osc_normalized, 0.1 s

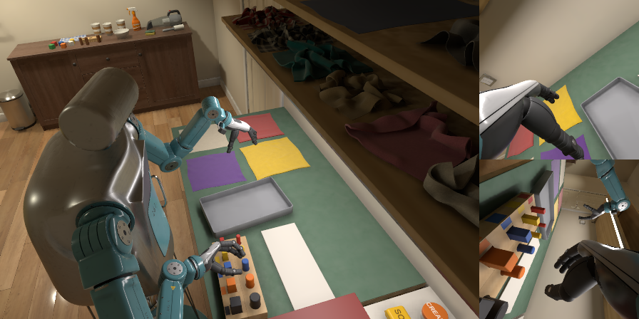R 340 -123 161, 84 -17 -52, 29 94 16, 37, tips 15 21 125, 21 73 126, 4 73 126. L 460 360 243, 0 -1 -100, -97 -26 0, 96, tips 15 12 123, 21 -106 124, 4 -106 125. Base. Camera 265 -756 1033, 13 79 -60, 98 -20 -6

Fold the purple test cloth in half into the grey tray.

[0.037, 0.008, 0.032, 0.054, 0.072, -0.053, 0.23, 0.000, 0.000, 0.000, 0.000, 0.000, 0.000, 0.000, 0.000, 0.000, 0.000, 0.000, 0.000, 0.000, 0.000, 0.000, -1.00, 0.000, 0.000, 0.000, 0.000, 0.000, 0.000, 0.000, 0.000, 0.000, 0.000, 0.000, 0.000]
